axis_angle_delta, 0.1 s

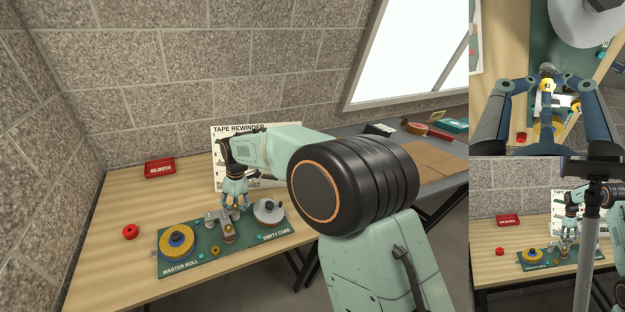R 510 173 74, -1 0 -100, -100 10 1, 23, tips 0 -18 146, 17 11 146, -18 10 146. Base. Camera 65 205 619, 81 -5 -58, -6 -100 0

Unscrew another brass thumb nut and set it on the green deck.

rotation: 0.00 0.00 1.00 12.9; gripper: 0.8; thumb: 0.0 1.5 -0.7; index: -1.9 -1.2 -1.1; middle: 2.1 -1.1 -1.2
base: 0.0 0.0 0.0
